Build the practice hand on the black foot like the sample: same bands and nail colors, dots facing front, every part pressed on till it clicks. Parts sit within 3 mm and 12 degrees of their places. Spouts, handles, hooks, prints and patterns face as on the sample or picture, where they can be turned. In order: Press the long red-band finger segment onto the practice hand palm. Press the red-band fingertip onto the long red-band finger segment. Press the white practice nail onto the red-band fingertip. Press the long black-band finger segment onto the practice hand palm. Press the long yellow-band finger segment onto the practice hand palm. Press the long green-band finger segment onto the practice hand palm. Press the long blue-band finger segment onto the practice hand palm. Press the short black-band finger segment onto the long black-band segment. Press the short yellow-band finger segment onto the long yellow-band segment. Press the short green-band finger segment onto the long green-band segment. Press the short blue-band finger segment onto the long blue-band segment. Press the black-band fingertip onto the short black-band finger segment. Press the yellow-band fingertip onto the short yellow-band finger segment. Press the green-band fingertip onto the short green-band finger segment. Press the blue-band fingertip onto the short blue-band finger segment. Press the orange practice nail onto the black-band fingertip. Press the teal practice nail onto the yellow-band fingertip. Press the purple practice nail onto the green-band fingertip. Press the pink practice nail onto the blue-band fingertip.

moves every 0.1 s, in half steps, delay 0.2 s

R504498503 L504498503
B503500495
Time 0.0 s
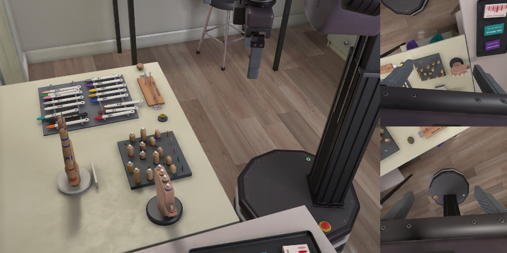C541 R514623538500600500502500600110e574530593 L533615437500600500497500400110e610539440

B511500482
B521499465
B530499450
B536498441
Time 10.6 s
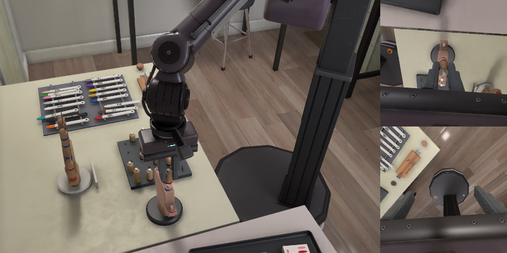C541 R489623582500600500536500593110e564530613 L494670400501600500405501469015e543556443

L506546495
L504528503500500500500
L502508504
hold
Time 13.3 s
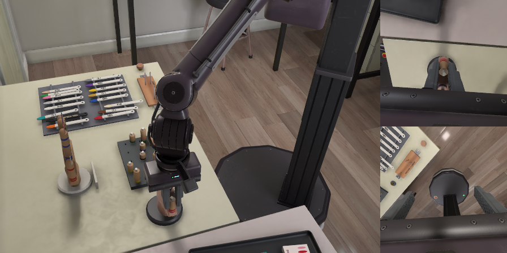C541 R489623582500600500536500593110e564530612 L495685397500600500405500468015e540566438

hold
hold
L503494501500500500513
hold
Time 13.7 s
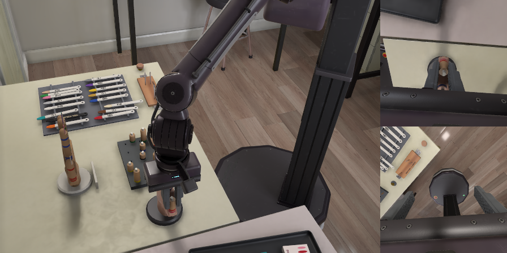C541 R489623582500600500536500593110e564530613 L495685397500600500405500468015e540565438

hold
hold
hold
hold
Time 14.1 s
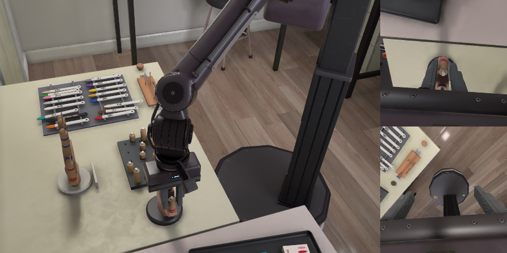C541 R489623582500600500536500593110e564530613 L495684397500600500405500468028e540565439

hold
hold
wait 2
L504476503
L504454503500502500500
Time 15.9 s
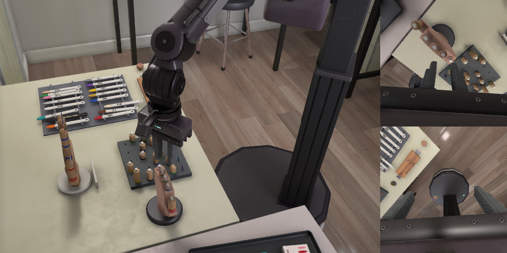C541 R489623582500600500536500593110e564530613 L489672423500600500422500563024e536547452

L486526570500580500500
L486528570500580500500e455504523
L486528570503578501500e454506524
L485528568503576501500e464514509
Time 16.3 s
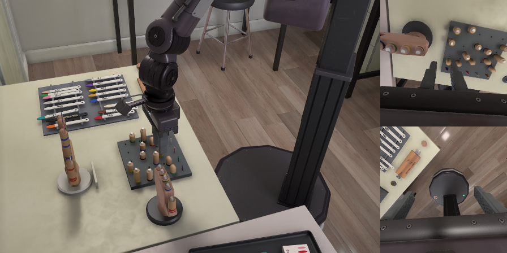C541 R489623582500600500536500593110e564530613 L485678438500600499473501596024e528546457

L486528565500574500500e473522496
L487528563500572500500e468522503
L488528560501568502500e461518516
L490526555501564502500e466522508
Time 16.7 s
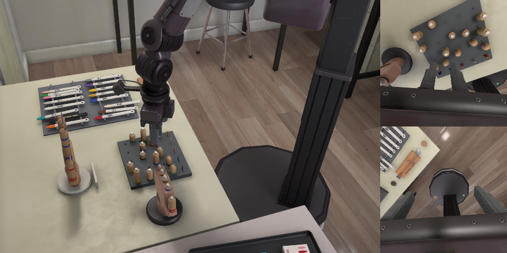C541 R489623582500600500536500593110e564530613 L482685453500600500530500595024e521550459

L490522550500556500500e476526497
L491520545500550500500e476524501
L496516536500540500500e474516511
L498512526500530500500
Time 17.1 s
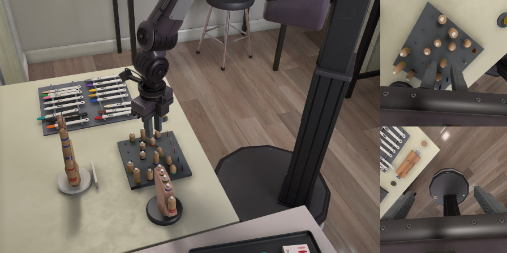C541 R489623582500600500536500593110e565530613 L479691464500600500570500571024e514554460

L499504516501516502500
L501500506
hold
L503498501500500500500
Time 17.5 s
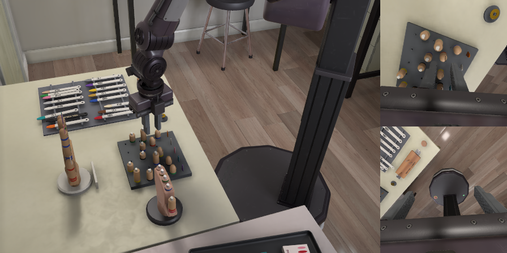C541 R489623582500600500536500593110e565530613 L478694469500600500582500557024e512555462

L503498501
L502506499
L502516499
L503526501
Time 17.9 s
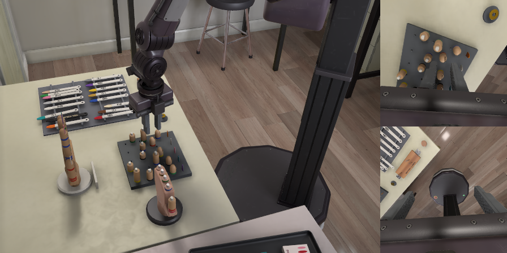C541 R489623582500600500536500593110e565530613 L478694469500600500582500557024e511556462

L500532500
L503534501
L503530501
L503520501
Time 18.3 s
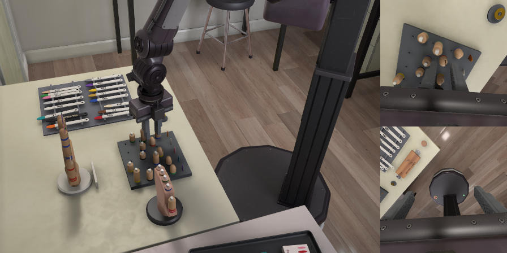C541 R489623582500600500536500593110e565530613 L478700469500600500582500557024e508562460

L503512501
hold
L503500501
L503498501500500500476
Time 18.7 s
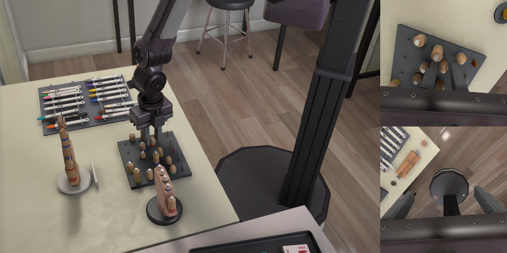C541 R489623582500600500536500593110e565530613 L478705469500600500582500557024e507565460

hold
hold
hold
hold
hold
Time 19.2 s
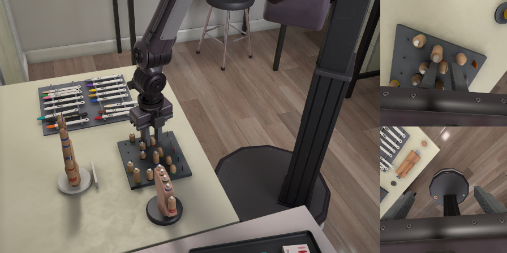C541 R489623582500600500536500593110e565530613 L478705469500600500582500557016e507565460

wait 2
L503484501
L504470498
L507460483500502500500
L510454468500504500500
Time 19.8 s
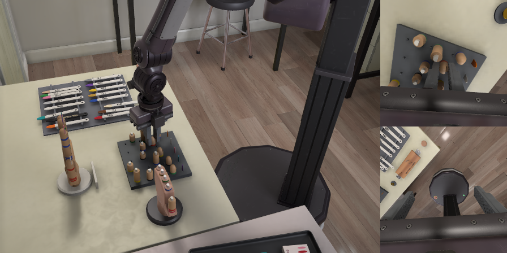C541 R489623582500600500536500593110e565530613 L478703469500600500582500557016e508563460

L514448452500504500500
L518444439500506500500e531456509
L520442429500508500500e540460500
L521442422498508501500e548468489
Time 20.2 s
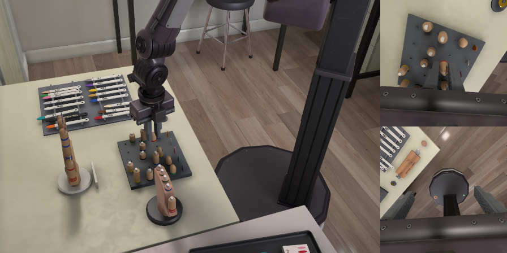C541 R489623582500600500536500593110e565530613 L479694462500600500584500555016e513556460

L524442416498508501500e551474485
L525444413500508500500e547480487
L524450411500508500500e533486494
L523454409499508498500
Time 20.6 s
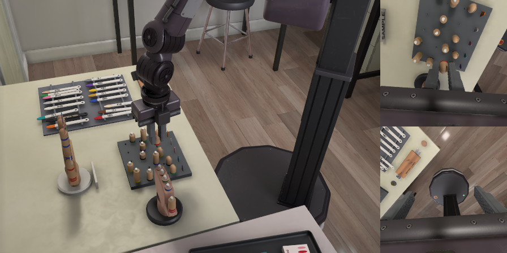C541 R489623582500600500536500593110e564530613 L484680442499600500587500549016e527546458

L524460411499508498500
L525466413500508500500
L524476416500508500500
L523488418498508501500
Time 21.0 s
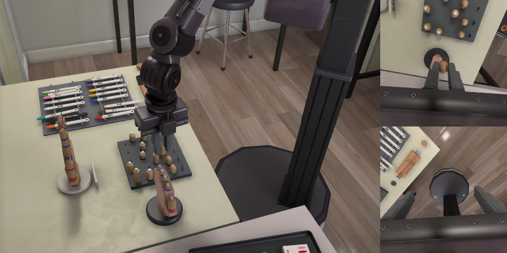C541 R489623582500600500536500593110e564530613 L489671422500600501590500543016e531544458

L521500426498508501500
L519510436500506500500
L516518447500504500500
L512520462498504501500
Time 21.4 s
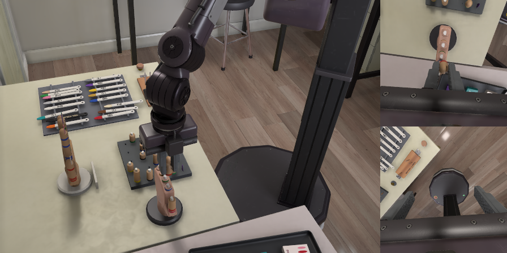C541 R489623582500600500536500593110e564530613 L493669405500600500593500538016e530549453

L508510480
hold
hold
L502498504
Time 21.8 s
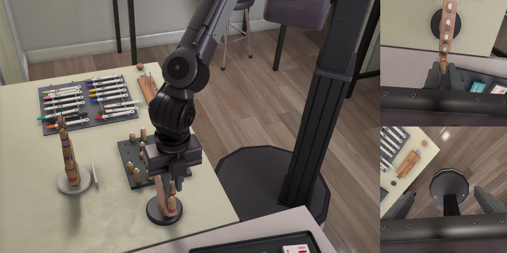C541 R489623582500600500536500593110e564530613 L495673397500600500593500536016e530552451

hold
hold
L503510501
L504518503
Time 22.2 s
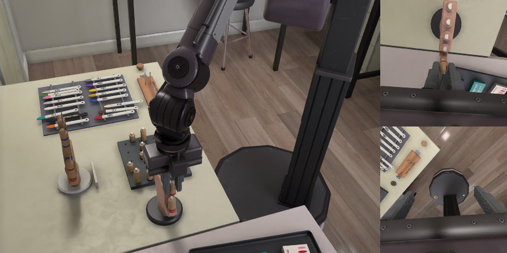C541 R489623582500600500536500593110e564530613 L495673398500600500593500536016e530552451

L502520504
L501516502
L503516501
L503522501
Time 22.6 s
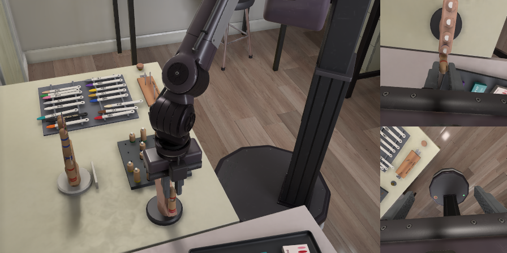C541 R489623582500600500536500593110e564530613 L495677398500600500593500536016e529555449

L503530501
L504532503
L504532503
hold
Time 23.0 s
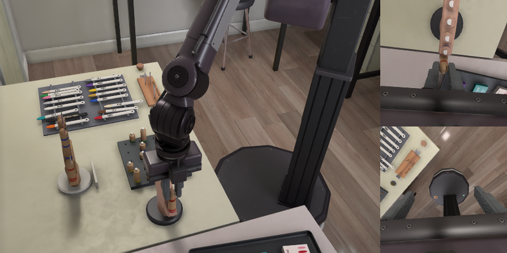C541 R490623583500600500536500593110e564530612 L495678397499600499593501536016e528557448

hold
hold
L504510503
L504498503
L502494504
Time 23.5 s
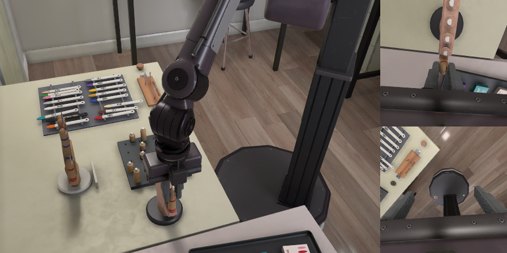C541 R490623583500600500536500593110e564530612 L495679397500600499593501536016e528557448

hold
hold
hold
L504494503502500499512
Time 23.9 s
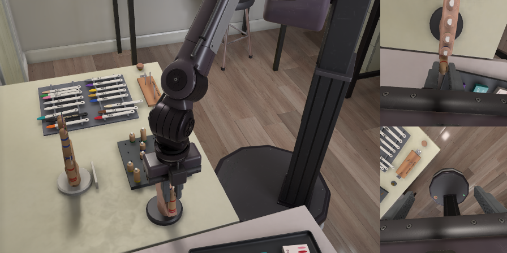C541 R489623582500600500536500593110e564530613 L495679397500600500593500536016e528556449

hold
hold
hold
hold
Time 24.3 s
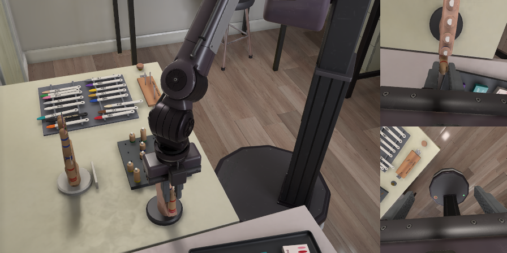C541 R489623582500600500536500593110e565530613 L495679397500600500593500536016e528556449

hold
hold
hold
hold
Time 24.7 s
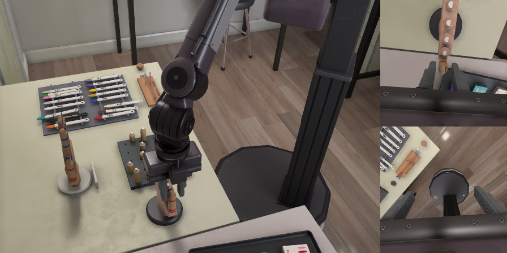C541 R489623582500600500536500593110e564530613 L495678398500600500593500536028e528556449

L503476501
L503456505498500501485
L501454520
L500466536
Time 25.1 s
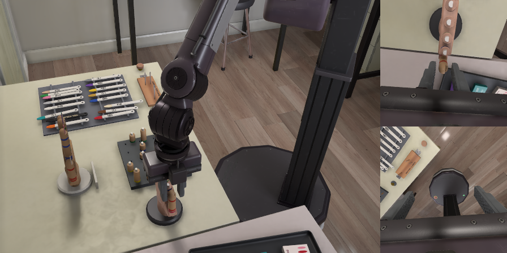C541 R489623582500600500536500593110e564530613 L495675397500600500593500536028e529552451

L499480550
L499492564
L497504573
L497514582
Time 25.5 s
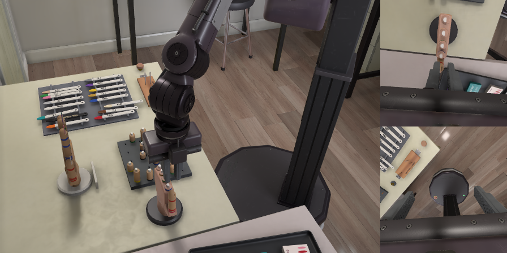C541 R489623582500600500536500593110e564530613 L494669406500600500593500536013e531546456

L500524588502502499500
L499532590
L497538591
L496542594
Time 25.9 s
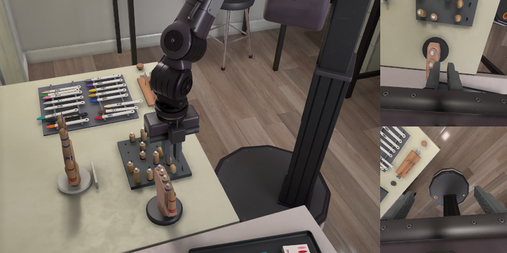C541 R489623582500600500536500593110e564530613 L493672422500600500594500535013e531543459

L496546594
L497548591501502502500
L497548587
L498546584
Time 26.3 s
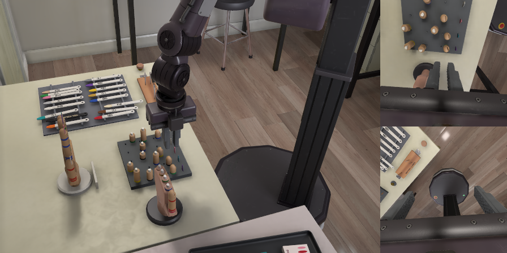C541 R489623582500600500536500593110e564530613 L492683445501600500594499535013e526546458

L499542577
L499538568
L499532555
L499524543
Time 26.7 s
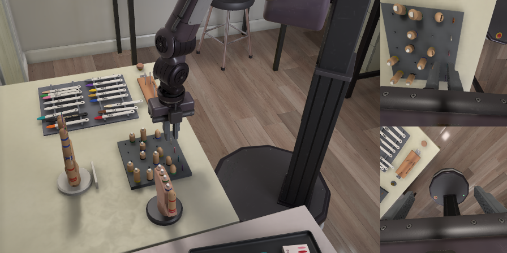C541 R489623582500600500536500593110e564530613 L491694463500600500594500534013e519555455

L501512524
hold
hold
hold
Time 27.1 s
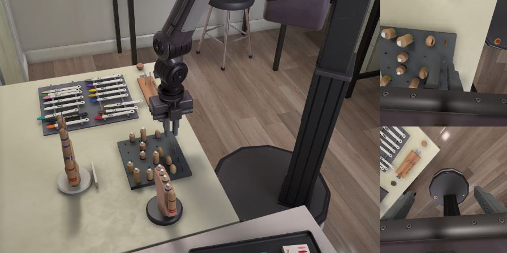C541 R489623582500600500536500593110e565530613 L491698470500600500594500534013e517559454

L503506501500502500500
L503514501
L503520501
L502522499
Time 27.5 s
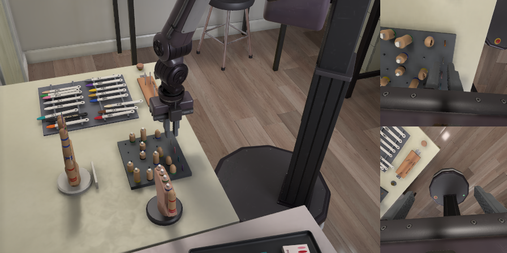C541 R489623582500600500536500593110e564530613 L491700471500600501594500533013e516561453

L503518501
L501510502
L503504501
hold
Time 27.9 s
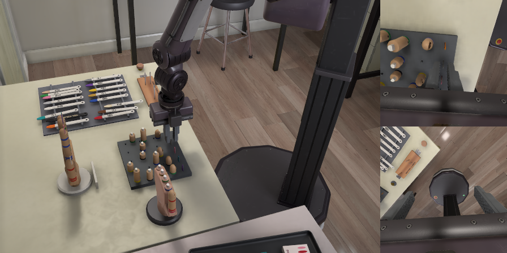C541 R489623582500600500536500593110e564530613 L491704471500600501594500534013e515565452

L503498501
L503498501500500500487
hold
hold
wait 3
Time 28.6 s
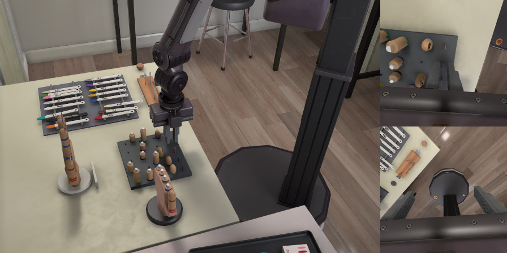C541 R489623582500600500536500593110e564530613 L491705470500600501594500534007e515565452

L503498501
hold
hold
L503484501
L503470501498498501500
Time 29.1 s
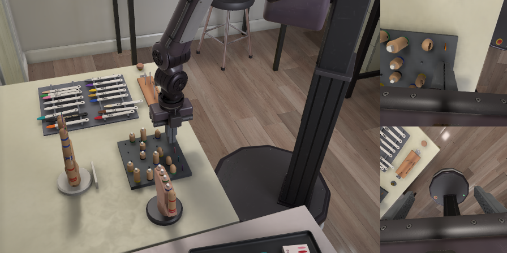C541 R489623582500600500536500593110e564530613 L491705470500600501594500534000e515565452

L504462494498488501500
L505460484500478500500
L504460473500468500500
L503460467500460500500
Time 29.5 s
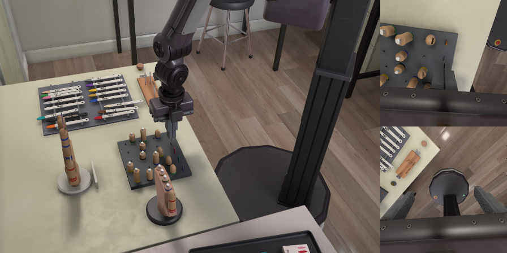C541 R489623582500600500536500593110e564530613 L491699469500600500592500539000e517560453

L503462462500452500500
L506462459500446500500
L506462454500442500500
L506464450500438500500
